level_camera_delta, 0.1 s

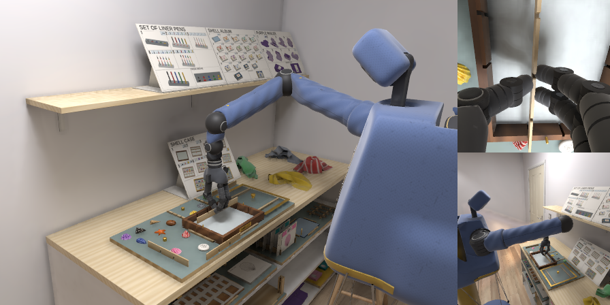R -28 685 1400, 7 100 -5, 78 -9 -62, 0, tips 0 -11 176, 15 10 178, -15 10 178. Base. Camera 772, 1 30 95, 100 -3 0

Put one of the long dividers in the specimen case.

R500502501t500512495i500490496m500490496
